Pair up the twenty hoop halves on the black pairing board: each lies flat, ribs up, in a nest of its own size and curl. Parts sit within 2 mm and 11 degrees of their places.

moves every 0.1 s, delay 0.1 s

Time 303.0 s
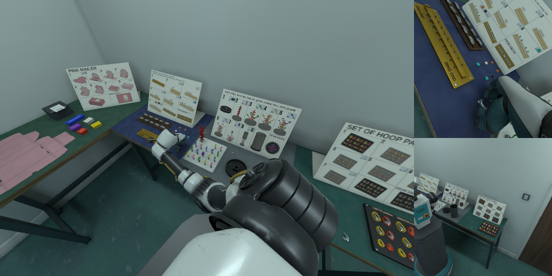C547 R456665385510599500503500600009t518530606i518564607m506543573r490540565l479539559e500625297 E452547

R502484498500499502500t500501500
R504485497500497505500t500502500
R506487496500496506500t500499499i500498499m500500499r500500499l501500499
R507489495500495506500t500501500i500499500m500500501r500501500l501500500
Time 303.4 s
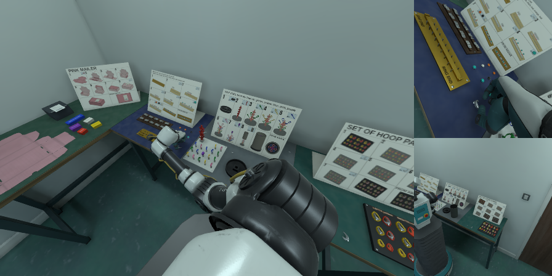C547 R457660385507600500501500600005t518532606i518562607m506543574r490540566l478539560e502626297 E452547

R505494496500497505500i500498500m500500499r500500499l500500499
R502498498500498503500t500501500i500499500m500500498r500500498l500501498
R500500499m500501500r500500499l500501500
Ri500501500m500500501r500500501l500500501
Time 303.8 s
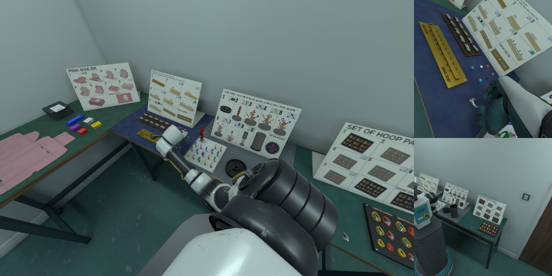C547 R459658384501600501497499600004t518533606i518560607m506543573r490540565l479539559e507627297 E452547

Rt500500501
Rm500500501
hold
hold
R500505499
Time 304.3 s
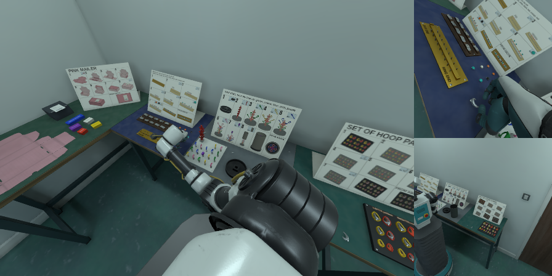C547 R459658384500600500496500600004t518533607i518561607m506543574r490540566l478539560e508627297 E452547

R500511499500501500500
R500514498
R500512498
R500510498
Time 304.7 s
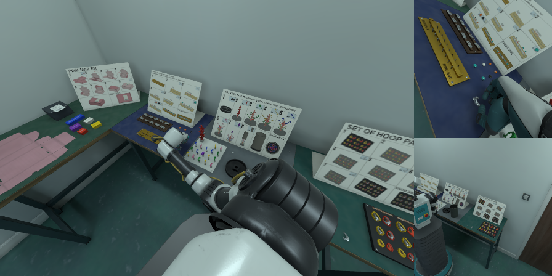C547 R459663384500600500497500600004t518533607i518561607m506543574r490540566l478539560e508628296 E452547

R500507499500501500500
R500505499
R500502499
R500500499
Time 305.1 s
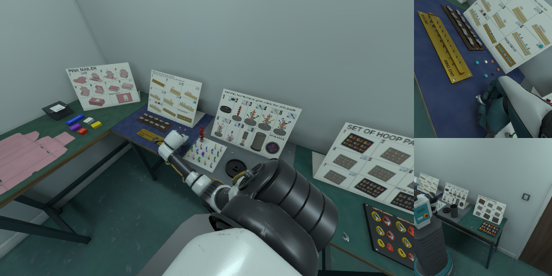C547 R459666384500600500498500600004t518533607i518561607m506543574r490540566l478539560e508628296 E452547

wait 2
Rt500505500i500496501
hold
Ri500495501
Ri501495500
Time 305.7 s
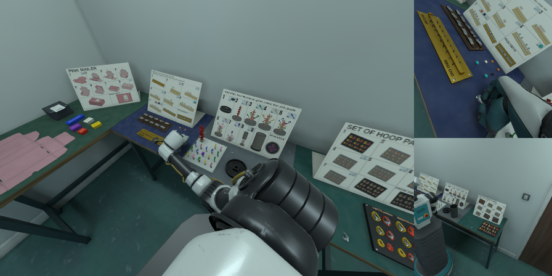C547 R459666384500600500498500600001t518535607i518560608m506543574r490540566l478539560e508628296 E452547

Ri501494500
Rt500501500i501494500
Rt500498499i500499499
Rt500501498i500498498m500500498r500500498l501500498
